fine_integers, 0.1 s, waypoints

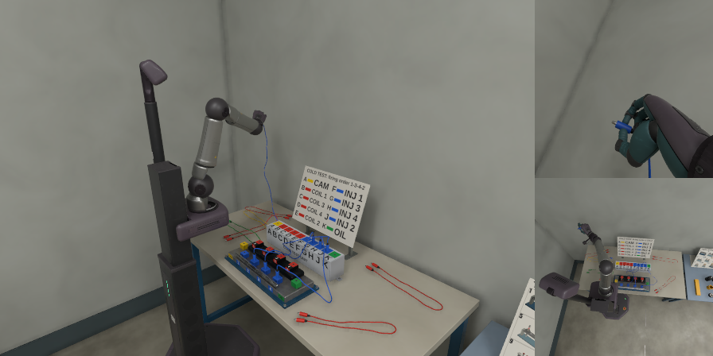R 577 283 593, 43 75 -49, 52 24 82, 2, tips 18 35 105, 19 58 108, 7 45 62, -10 43 56, -22 42 50. Base. Camera -535 -1305 903, 56 76 -32, 79 -61 -4
57717,28274,59325,10919,24005,15262,163,1790,3485,10534,1884,5774,10811,656,4523,6197,-970,4318,5554,-2212,4168,5037,0,0,0

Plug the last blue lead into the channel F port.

57370,28185,60643,10917,24004,15265,0,1871,4240,10202,2014,4965,10383,657,4454,6284,-979,4331,5545,-2184,4170,5025,2,-10,0
